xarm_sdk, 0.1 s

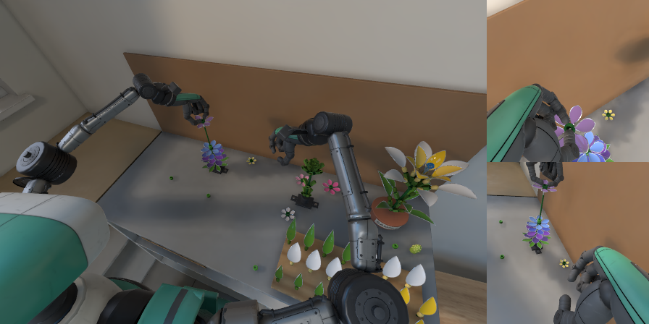R 534 -318 257, -16 26 -95, 84 55 1, 11, tips 18 28 106, 18 65 108, 7 43 74, -10 40 66, -22 39 60. L 662 -45 273, -11 -30 -95, -94 35 0, 3, tips 17 -33 107, 18 -58 108, 7 -45 64, -10 -43 58, -21 -41 52. Base. Camera 101 -352 761, 61 20 -76, 19 -98 -10
right.set_servo_cartesian([534.0, -318.1, 257.4, 179.5, -17.8, 123.2])
right.set_gripper_position(97)
right.move_thumb(17.9, 28.3, 106.3)
right.move_index(17.8, 65.4, 107.9)
right.move_middle(6.5, 43.1, 73.9)
right.move_ring(-9.8, 40.0, 66.0)
right.move_little(-21.7, 38.6, 60.0)
left.set_servo_cartesian([661.9, -44.8, 272.5, 179.9, -18.4, -110.5])
left.set_gripper_position(31)
left.move_thumb(17.4, -33.0, 106.6)
left.move_index(18.2, -58.4, 108.2)
left.move_middle(6.6, -44.6, 64.3)
left.move_ring(-10.2, -42.6, 57.7)
left.move_little(-21.4, -41.3, 52.4)
base.move(0.0, 0.0, 0.0)

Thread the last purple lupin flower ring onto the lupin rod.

right.set_servo_cartesian([534.2, -317.9, 257.2, 179.6, -17.8, 123.2])
right.set_gripper_position(96)
right.move_thumb(17.8, 28.4, 106.2)
right.move_middle(6.5, 43.2, 74.0)
right.move_little(-21.5, 38.6, 60.1)
left.set_servo_cartesian([662.3, -44.9, 267.0, 179.9, -18.4, -110.5])
left.set_gripper_position(0)
left.move_thumb(17.3, -36.0, 104.6)
left.move_index(19.2, -53.4, 105.3)
left.move_middle(6.6, -44.6, 64.4)
left.move_ring(-10.4, -42.6, 57.6)
left.move_little(-20.9, -41.3, 52.6)
